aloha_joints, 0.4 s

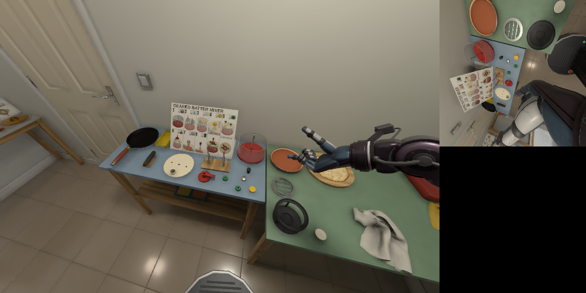R joints 16 94 -12 130 -65 39 -19, 433 -201 427, 64 77 3, -3 6 -100, 61, tips 13 -11 103, 13 89 104, 5 37 63, -8 33 56, -18 32 50. Torso joints 759. Base. Head 2 44. Camera 132 0 704, 72 3 -70, 4 -100 0
[0.286, 1.646, -0.202, 2.260, -1.141, 0.678, -0.324, 0.75, 0.013, -0.011, 0.103, 0.013, 0.089, 0.104, 0.005, 0.037, 0.063, -0.008, 0.033, 0.056, -0.018, 0.032, 0.050, 0.759, 0.000, 0.000, 0.000, 0.043, 0.769]

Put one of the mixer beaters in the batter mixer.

[0.349, 1.478, -0.325, 2.214, -0.622, 0.391, -0.279, 0.75, 0.013, -0.010, 0.103, 0.013, 0.089, 0.104, 0.005, 0.037, 0.062, -0.009, 0.034, 0.055, -0.017, 0.032, 0.050, 0.759, 0.000, 0.000, 0.000, 0.043, 0.769]
